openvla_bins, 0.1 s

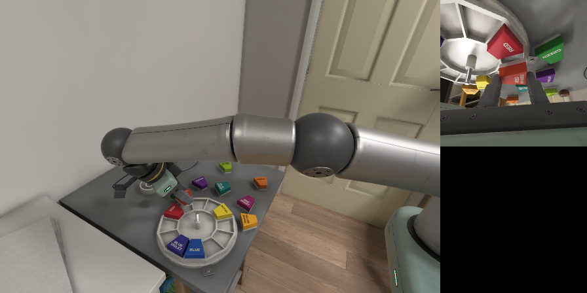R -96 129 596, 46 58 68, -52 -45 73, 39. Base. Camera 1302, 3 -86 -51

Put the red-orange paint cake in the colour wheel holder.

128 133 131 128 128 128 84 128 128 128
